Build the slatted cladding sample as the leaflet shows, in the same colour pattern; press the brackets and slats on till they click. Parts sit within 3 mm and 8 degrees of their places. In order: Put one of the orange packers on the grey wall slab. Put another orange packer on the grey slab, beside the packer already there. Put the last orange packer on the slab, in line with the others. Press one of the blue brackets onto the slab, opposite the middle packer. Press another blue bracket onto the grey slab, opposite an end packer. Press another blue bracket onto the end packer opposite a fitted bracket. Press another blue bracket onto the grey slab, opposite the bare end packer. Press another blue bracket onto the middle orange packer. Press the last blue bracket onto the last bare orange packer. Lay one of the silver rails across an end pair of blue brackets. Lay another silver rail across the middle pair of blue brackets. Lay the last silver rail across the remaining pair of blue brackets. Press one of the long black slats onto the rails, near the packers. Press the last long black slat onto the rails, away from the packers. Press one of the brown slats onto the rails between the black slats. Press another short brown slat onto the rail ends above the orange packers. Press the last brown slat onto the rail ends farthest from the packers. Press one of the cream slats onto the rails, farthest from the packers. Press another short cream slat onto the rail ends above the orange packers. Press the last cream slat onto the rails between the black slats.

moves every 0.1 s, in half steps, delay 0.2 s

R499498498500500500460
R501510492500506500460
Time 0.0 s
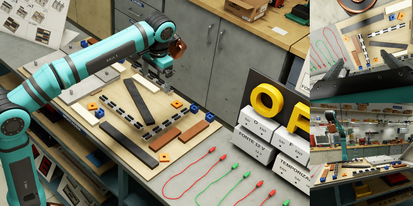C541 R523738549500600500437500577110

R506528481500516500460
R511556465500524500474
R519578451500530500500
R522598439500530500500
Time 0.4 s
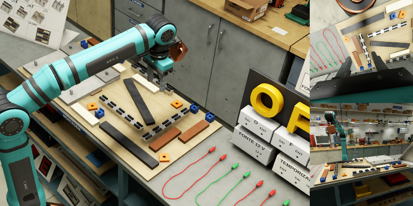C541 R524742546500600500442500582052

R525610432502532499500
R525618429500530497500
R526622431499530498500
R528624433499530498500
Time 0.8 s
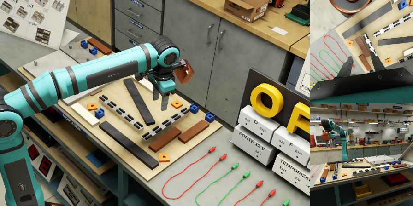C541 R528760536500600501458499591052

R526626437499530498500
R520622443499530498500
R516616454499530498500
R512600466500530500500
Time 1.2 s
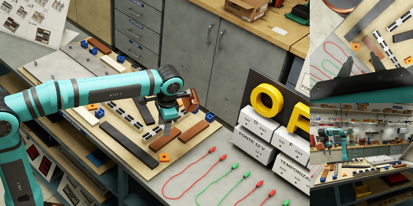C541 R533781525500600500474500597052

R506580478500530500500
R502552489500524500500
R499526496499516498500
R499508498
